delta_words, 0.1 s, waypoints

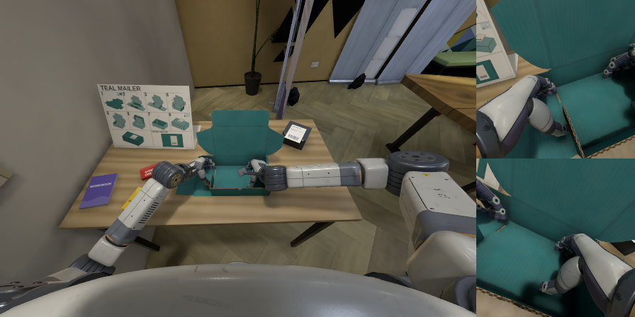R 54 604 372, -26 97 5, 1 -5 100, 80, tips 20 -1 124, 21 93 126, 5 94 125, -11 93 121, -27 96 107. L -117 594 377, 47 88 0, 0 0 -100, 78, tips 14 0 124, 21 -92 125, 4 -92 126, -13 -92 121, -27 -91 109. Base. Head 0 52. Camera 1402, 0 79 62, 100 0 0

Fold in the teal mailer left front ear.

R right 8 down 18 tipnear 2 tipleft 1 close 1t495501500i500500500m499499501r499502501l499501500 L right 33 down 1 near 5 cw 1 close 2t501498500i500500500m500501500r500500500l499496498 B500500500
